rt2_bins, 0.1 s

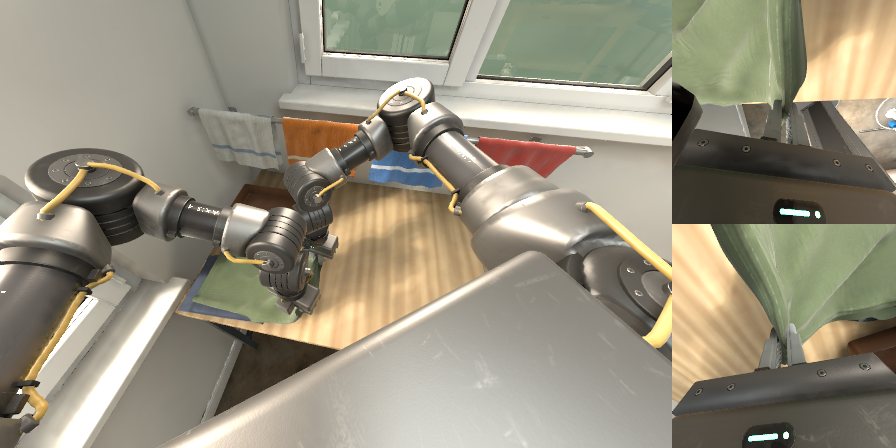R 434 -120 127, 0 0 -100, 73 68 0, 9. L 324 -25 142, 1 0 -100, -79 -62 -1, 8. Base. Head -25 53. Camera 117 -31 724, 55 -26 -79, -42 -91 0

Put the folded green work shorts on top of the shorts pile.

0 129 128 128 128 128 128 245 129 128 128 128 128 128 243 128 128 128 128 128
